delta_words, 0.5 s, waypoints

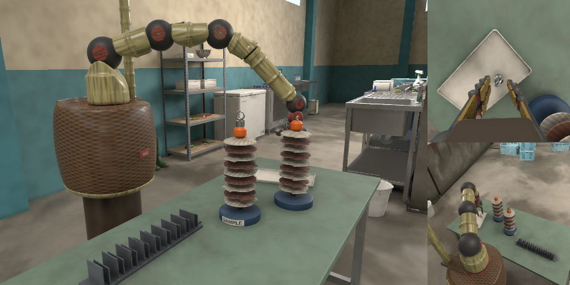R 334 425 1265, -1 100 0, 45 0 -89, 42. Base. Camera 490, 0 24 97, 100 2 0

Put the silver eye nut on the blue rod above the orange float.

R left 1 down 39 near 1 tipaway 0 B500500500
